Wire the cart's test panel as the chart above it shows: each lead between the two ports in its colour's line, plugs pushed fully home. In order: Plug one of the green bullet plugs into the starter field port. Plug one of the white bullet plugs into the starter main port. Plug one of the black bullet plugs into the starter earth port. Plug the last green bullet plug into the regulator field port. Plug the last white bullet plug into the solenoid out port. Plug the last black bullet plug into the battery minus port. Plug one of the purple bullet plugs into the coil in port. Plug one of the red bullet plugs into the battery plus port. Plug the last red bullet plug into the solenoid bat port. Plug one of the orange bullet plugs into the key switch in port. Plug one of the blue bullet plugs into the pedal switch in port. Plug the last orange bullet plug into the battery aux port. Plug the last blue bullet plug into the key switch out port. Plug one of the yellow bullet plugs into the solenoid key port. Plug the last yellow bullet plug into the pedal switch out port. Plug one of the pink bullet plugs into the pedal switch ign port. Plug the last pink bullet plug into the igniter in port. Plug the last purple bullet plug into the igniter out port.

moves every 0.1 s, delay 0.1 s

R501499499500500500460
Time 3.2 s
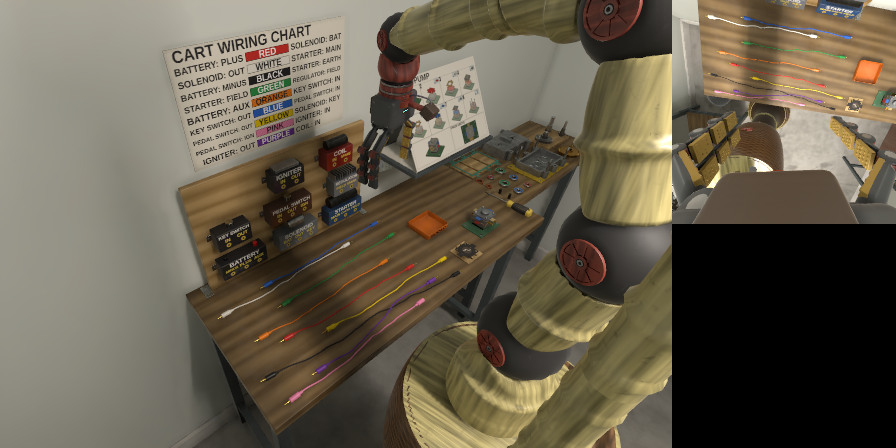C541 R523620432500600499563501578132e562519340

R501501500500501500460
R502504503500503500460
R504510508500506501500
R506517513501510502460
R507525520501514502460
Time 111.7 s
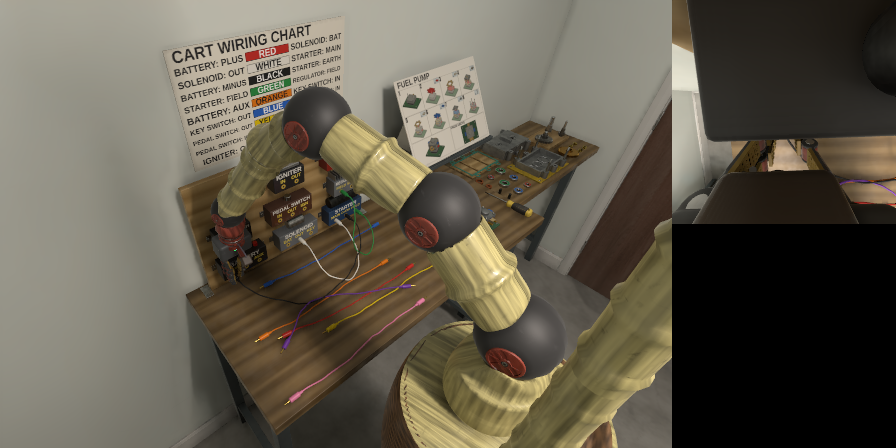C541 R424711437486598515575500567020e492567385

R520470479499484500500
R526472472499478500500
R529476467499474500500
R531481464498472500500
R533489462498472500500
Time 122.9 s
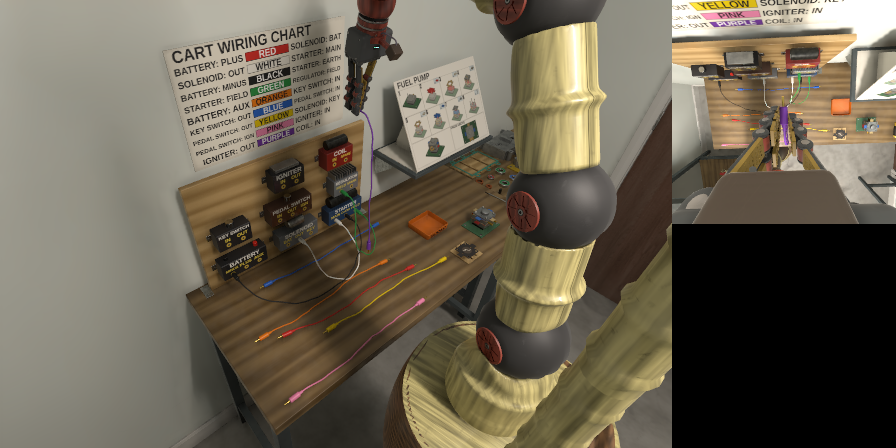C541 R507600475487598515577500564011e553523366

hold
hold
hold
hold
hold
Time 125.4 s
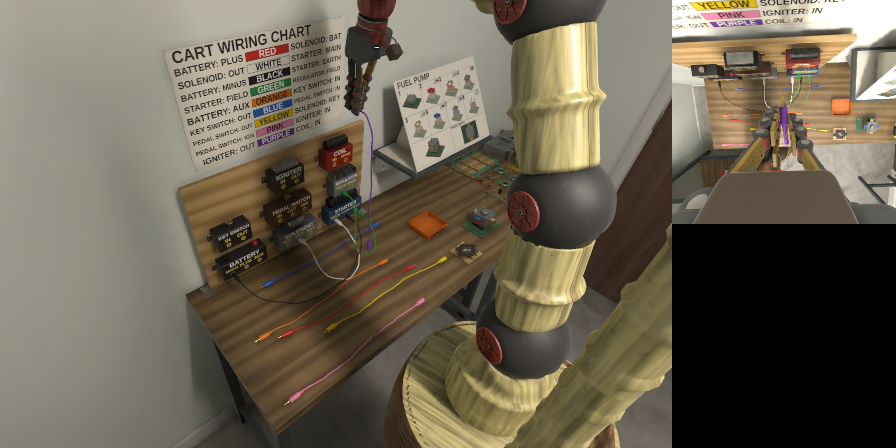C541 R507600475487598515577500564011e553523367

hold
hold
hold
hold
hold
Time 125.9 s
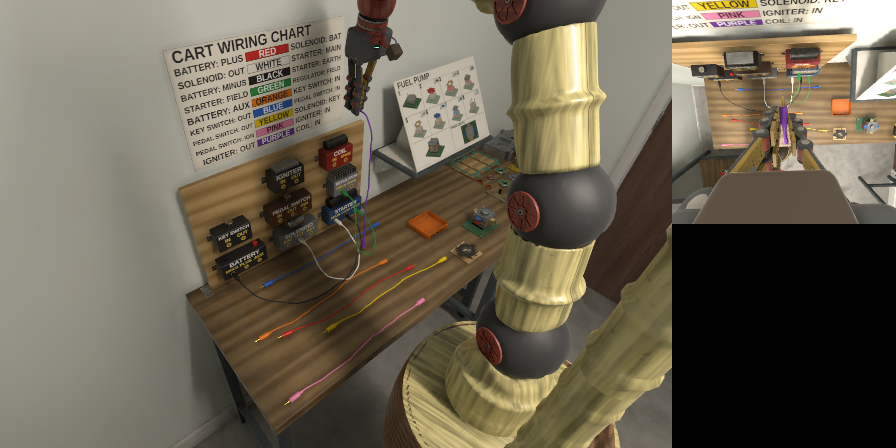C541 R507600475487598515577500564011e553523367

hold
hold
hold
hold
hold
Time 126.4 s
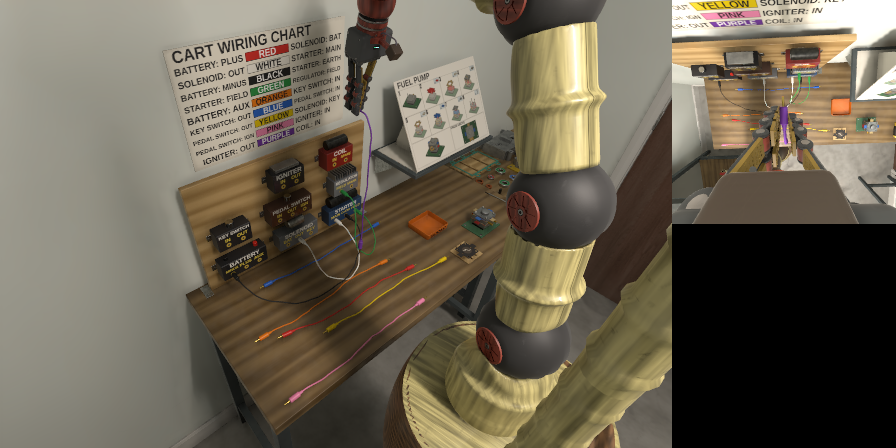C541 R507600475487598515577500564011e553523367

hold
hold
hold
hold
R505498500
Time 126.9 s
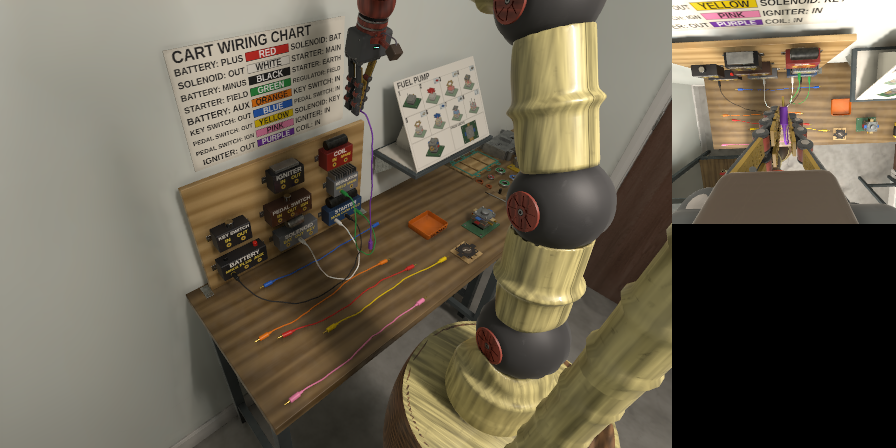C541 R507600475487598515577500564011e553523367

R512499504
R522500509
R531501513
R537501516
R540501517501500499500
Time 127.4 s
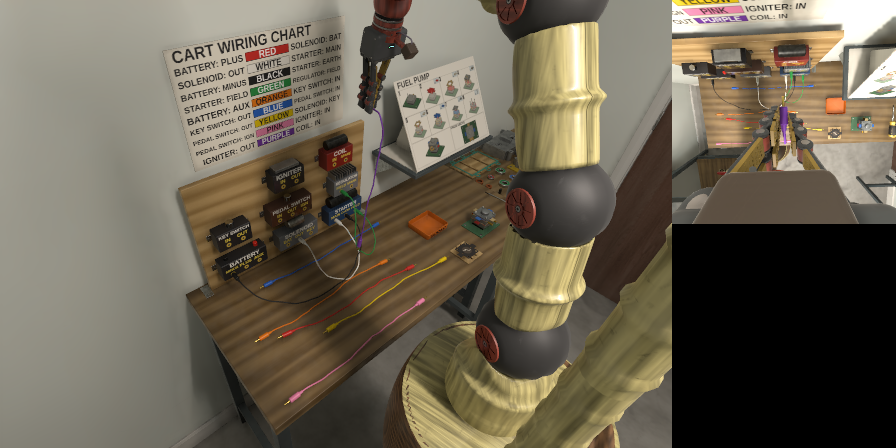C541 R519601482487598514577501564011e556524370

R540501518
R539502517
R539502517
R539502517
R537507516
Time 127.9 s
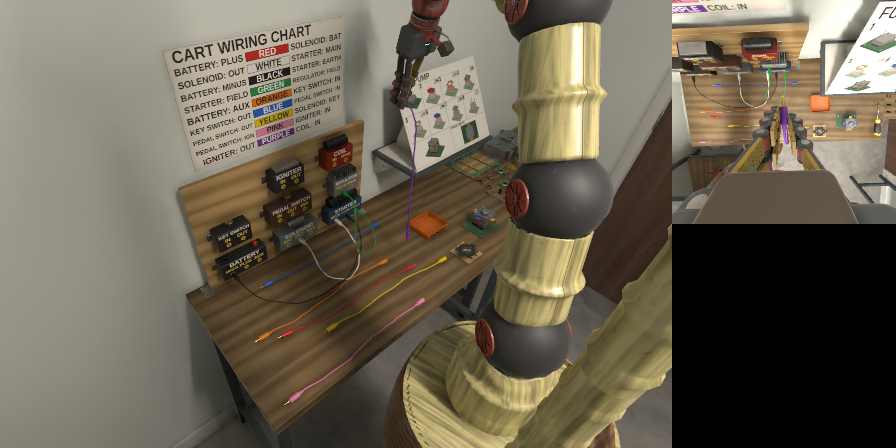C541 R541603493487598515577500564011e561526377

R533512514
R524521511
R514527507
R506532504
R500532502501500500500
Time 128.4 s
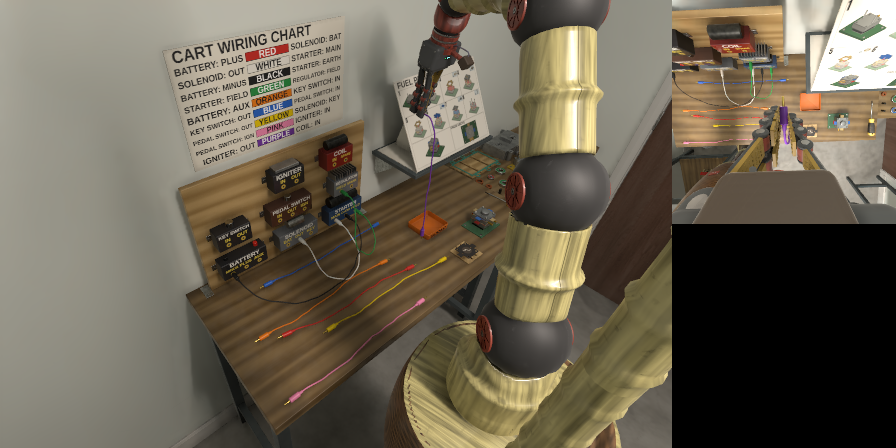C541 R552616499488598515577500564011e564530384

R493533498
R486532495
R474529491501500501500
R463527488
R457527485
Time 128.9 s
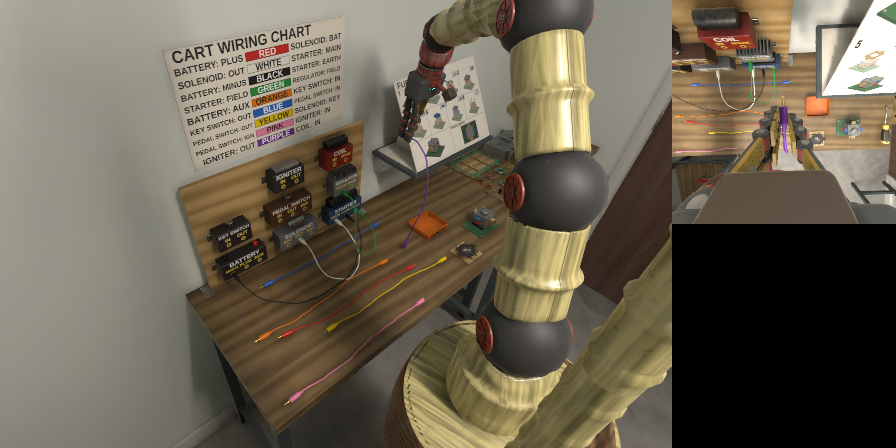C541 R541634497487598516577500564011e561532386

R456527485501500501500
R457527486
R458526487
R458526492
R459527498501500501500
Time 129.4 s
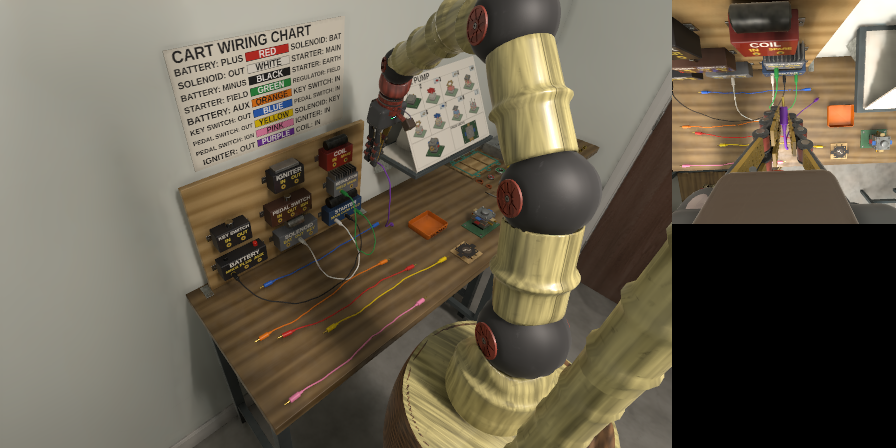C541 R515651491487598517577500564011e551535388

R465524505
R472518510
R481511510
R488506508
R492501506
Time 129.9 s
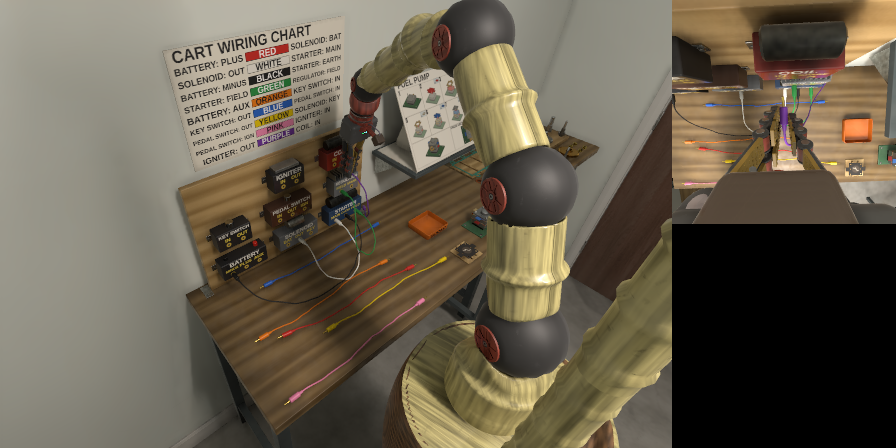C541 R504660496486598517577500564011e544542395

R494500504
R496499502
R499499500
hold
hold
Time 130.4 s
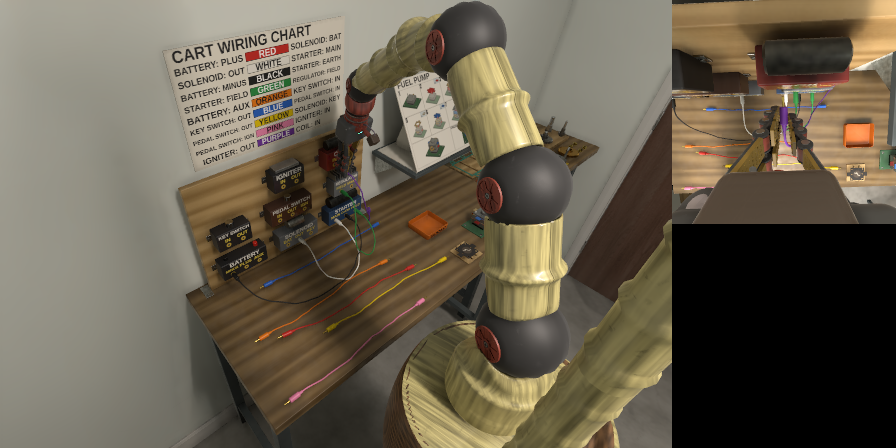C541 R502660497486597517577500564011e543543397

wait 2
R499498499
R498498500501501501500
R497498502
R497498503500500500500
R497498503
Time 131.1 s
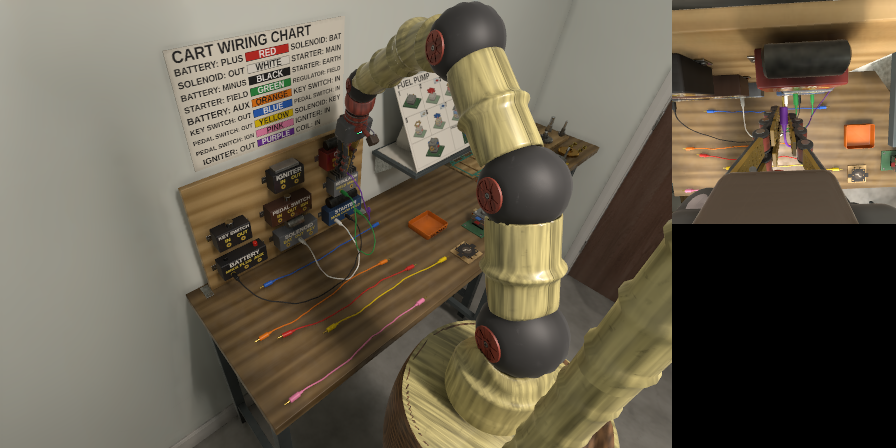C541 R501660499485597518578500563011e543544398

R496498503
R496498503
R496498503
hold
hold
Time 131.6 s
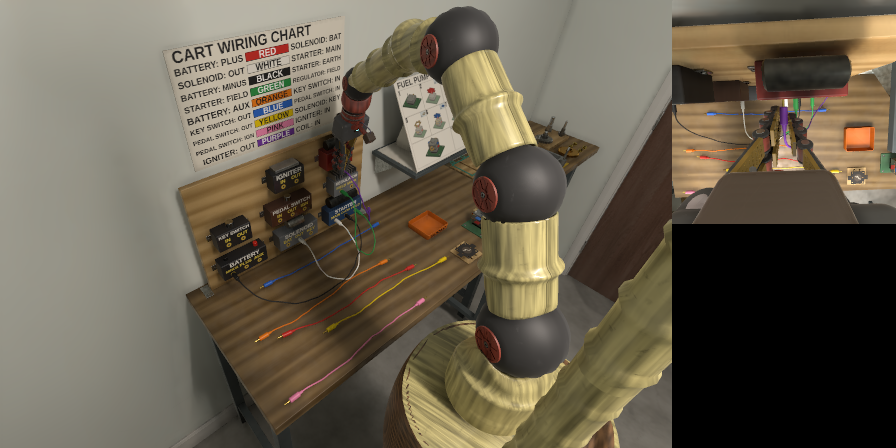C541 R499660501486597517577500563011e541546400

R499497500501500501500
hold
hold
R499497499501500500510
R500497499501500500506
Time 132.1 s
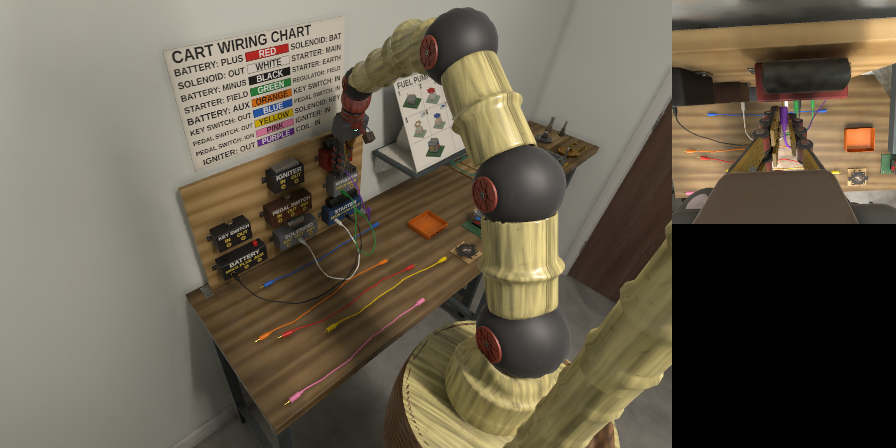C541 R499660501485597517578500563011e541546400

hold
hold
hold
R500498498
hold
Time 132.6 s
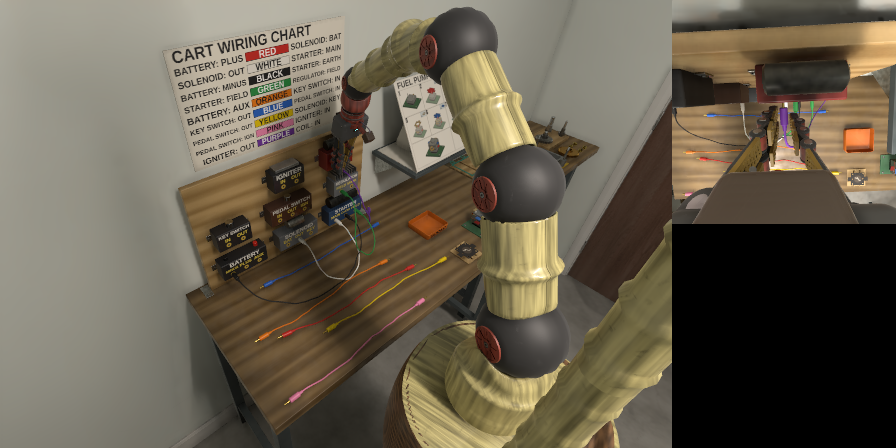C541 R499660501485597518577500563017e542546399

R502500495
R503501493500499500482
R503500494
hold
hold
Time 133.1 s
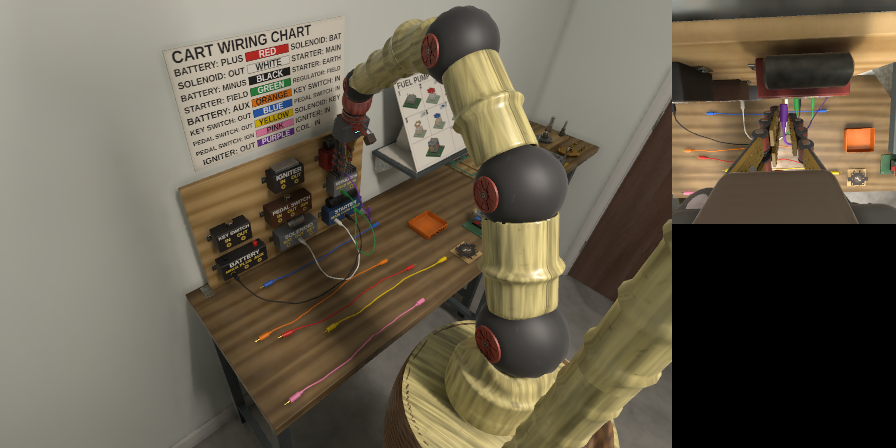C541 R499661500485597518577500564012e542545399

hold
hold
hold
hold
R497498502499498499500
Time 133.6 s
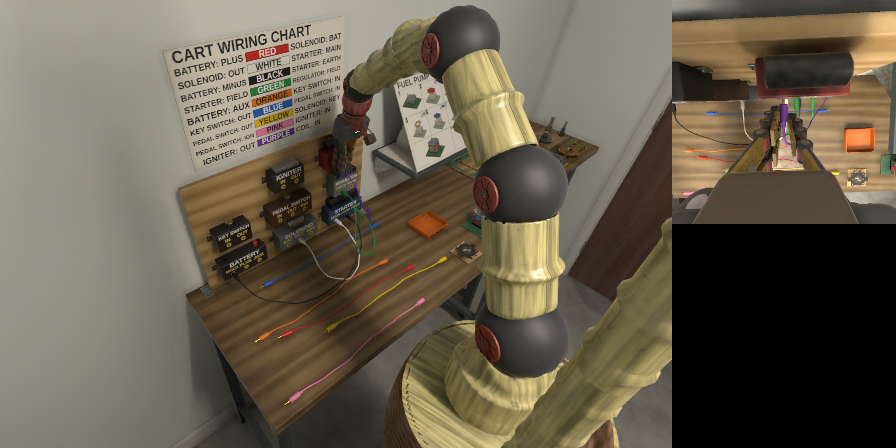C541 R499661500485597518577500564011e542545399

R495497507498496498500
R492497510
R491497510
R492497509502500501500
R491497509503500502500
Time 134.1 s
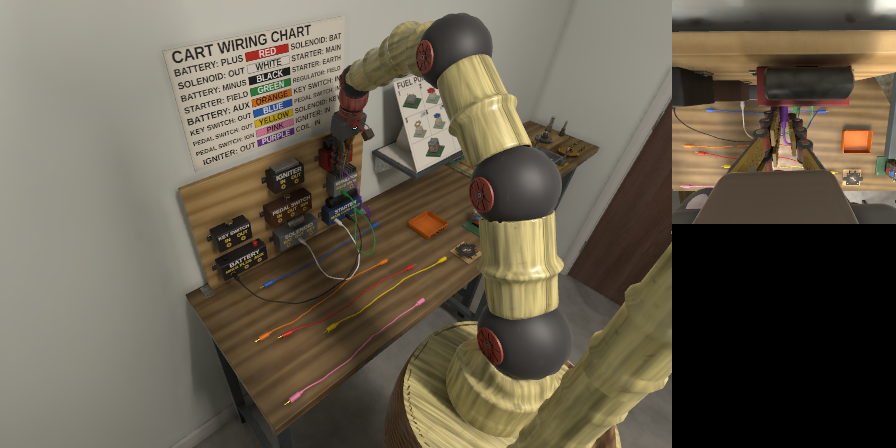C541 R498661502487598514575500567011e540549403

hold
R492497509
R496497504502500501500
R499498500501500500500
R500498499
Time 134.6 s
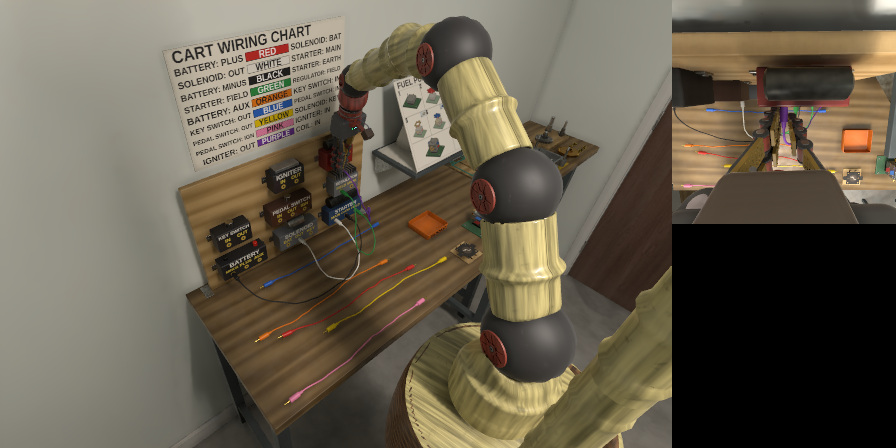C541 R498661502487598514575500566011e540549403

hold
hold
R499498499501500501510
R499498499501500501509
hold
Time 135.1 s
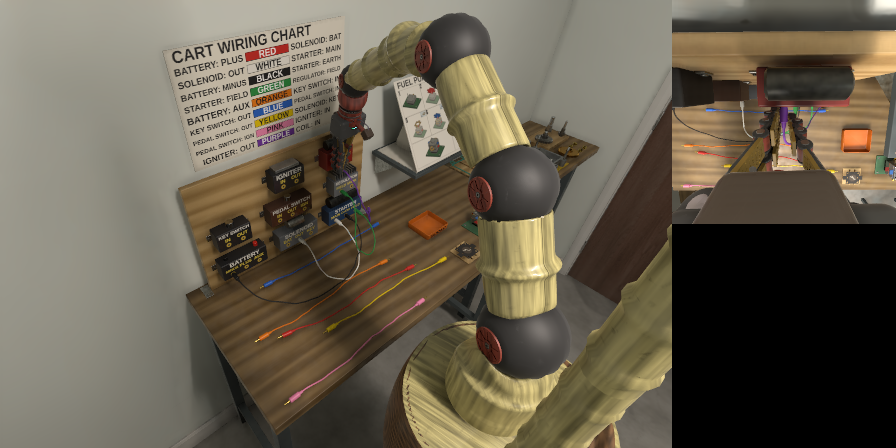C541 R498661502487598514575500566011e540548402

hold
hold
R500498498500500500500
hold
hold
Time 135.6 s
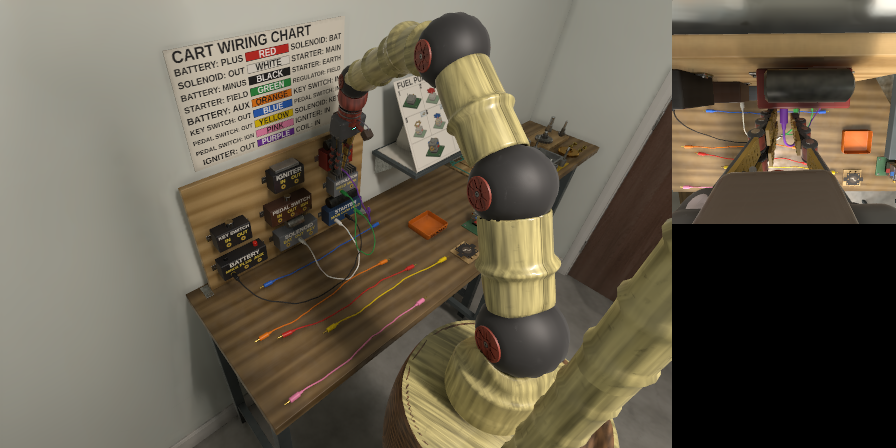C541 R498661502487598514575500566020e540548402

hold
hold
hold
R501492498
R502485495
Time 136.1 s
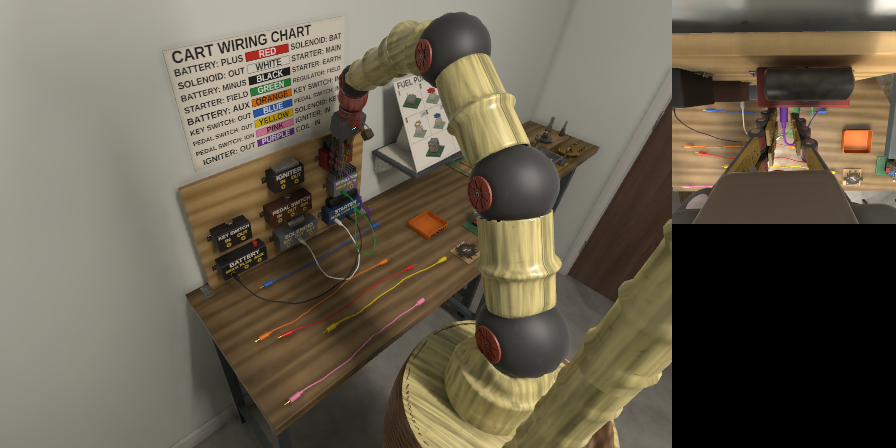C541 R498660502487598514575500566020e541548402

R503476488500497500500
R504471478500494500500
R505470465499490501500
R504474454499486501500
R501482448499484500500
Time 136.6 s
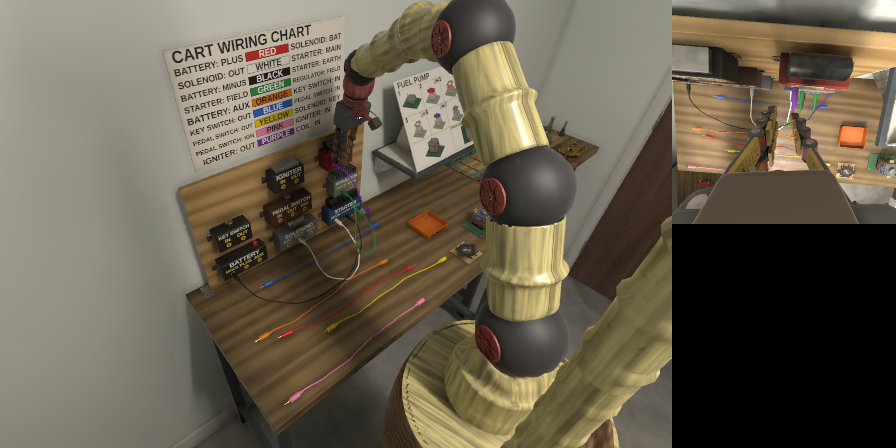C541 R500646486483598512562501578020e545537389

R497492446498482500500
R491508449498482500500
R486521453498482500500
R484530455498483500500
R483531457498484500500
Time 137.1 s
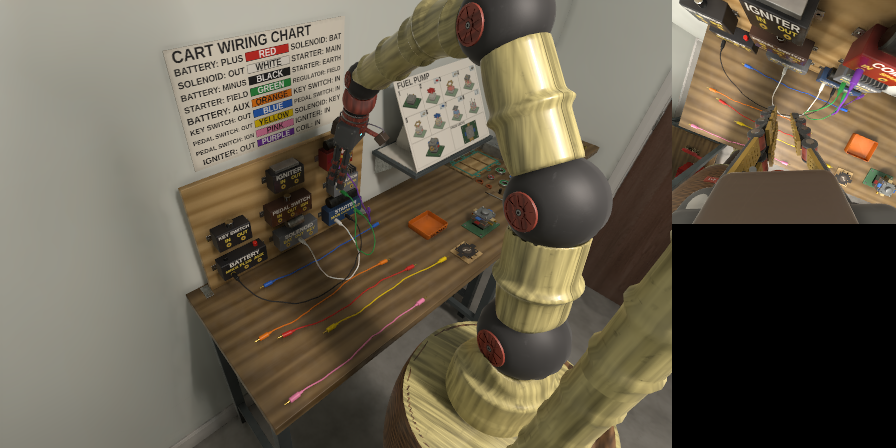C541 R494655460481598504534503594020e546531376

R483531457498484500500e489502499
R484531457498484501500e488503501
R484531457499484501500e487505501
R484532457499484501500e485508501
R483531458499484500500e484509502
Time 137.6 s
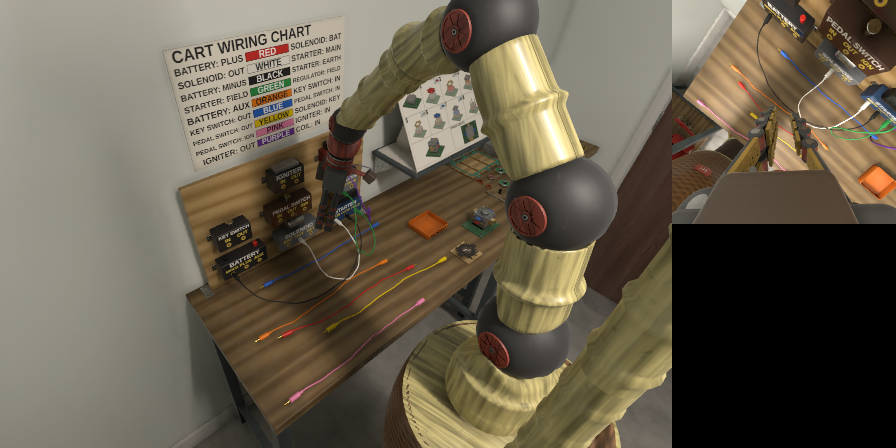C541 R485673438480598496504505600020e540533374

R483532459499484500500e482511503
R482533460499484500500e479513505
R481534462498484501500e476515508
R479535467498484501500
R477537472499485500500
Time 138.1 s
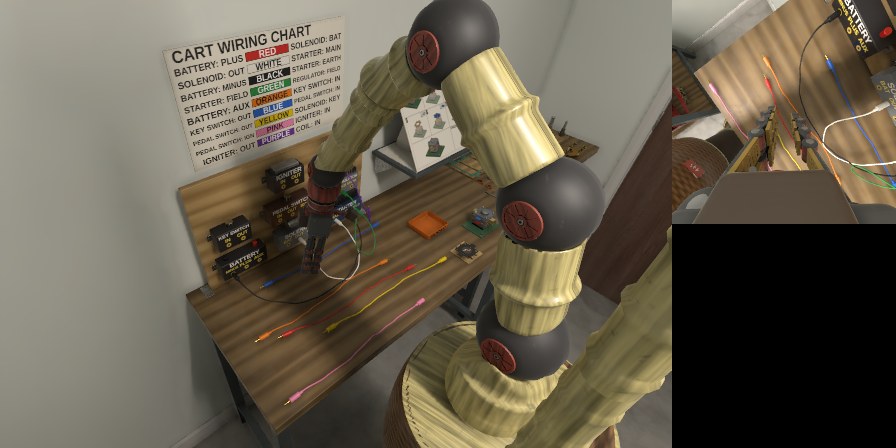C541 R474692418483598489475507596020e529539376

R475539475499485500500
R474538477499485501500
R477533481499486501500
R482526485499489501500
R489518490499493501500
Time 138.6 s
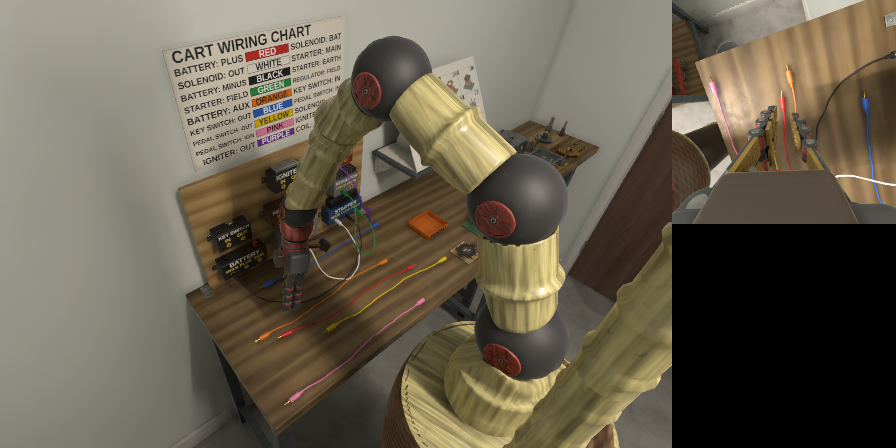C541 R462711407488598483452509587020e513553381

R494510494500496501500
R497502498
hold
hold
R502499500
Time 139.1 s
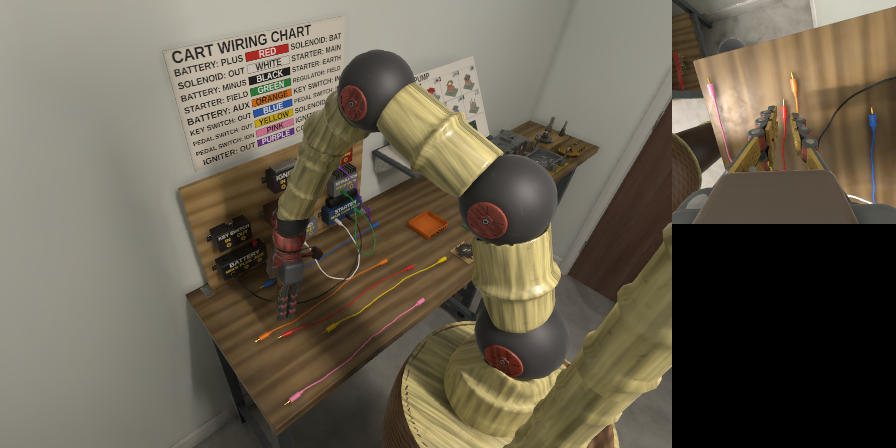C541 R460712406487598483450508586020e511555381

hold
hold
R502499501
R503499502
hold
hold
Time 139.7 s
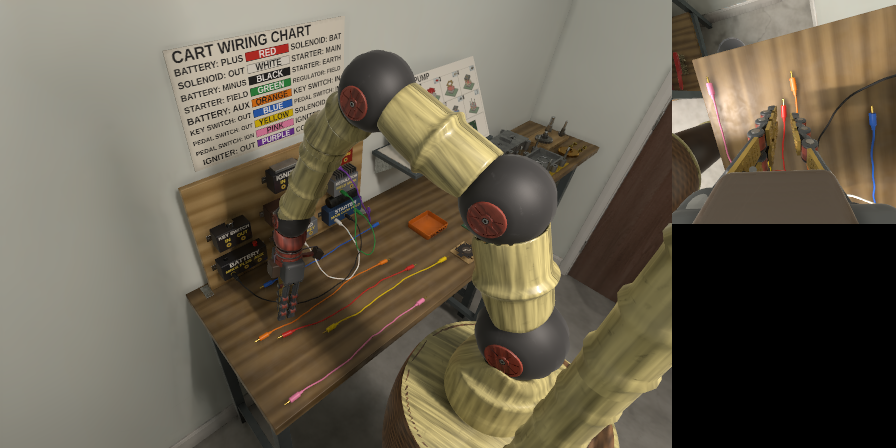C541 R461713407487598483450508586020e511555382

hold
R502503500
R503509499
R505519499
R506526500500500500500
R506532500
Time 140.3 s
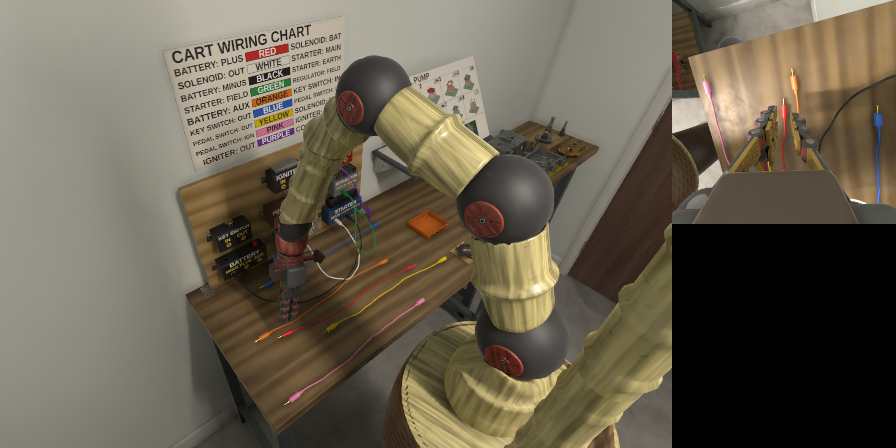C541 R462719406487598483450509586020e509561385

R506533499
R505526498
R503517498
R502510499
R502507499
